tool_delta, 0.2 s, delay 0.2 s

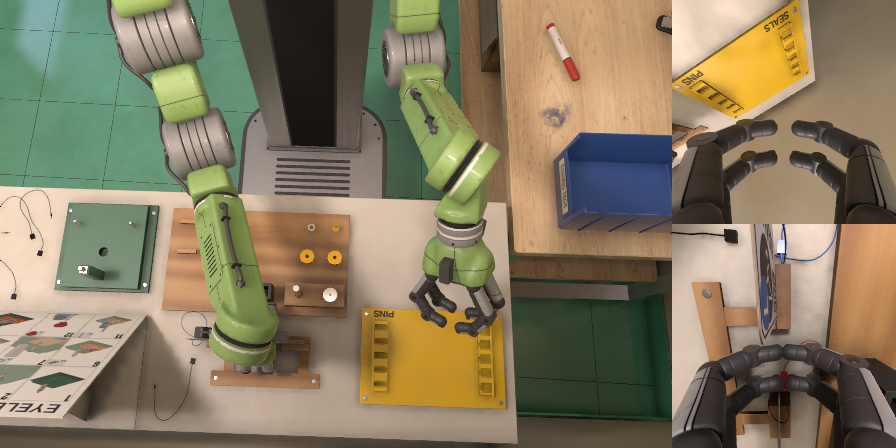R -131 977 47, -4 100 0, 2 0 100, 0, tips 18 -7 130, 18 6 130, -18 9 131, -18 -10 131. L 178 804 63, 8 71 -70, 83 -44 -35, 13, tips 18 14 131, 18 -14 131, -18 -14 131, -18 14 131. Base. Camera 976, 0 97 26, 100 0 0

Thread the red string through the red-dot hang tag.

R500500501500500500512t500493501i500508500m500505500r500495500 L500500500500500500501t500500500i500500500m500500500r500500500 B500500500
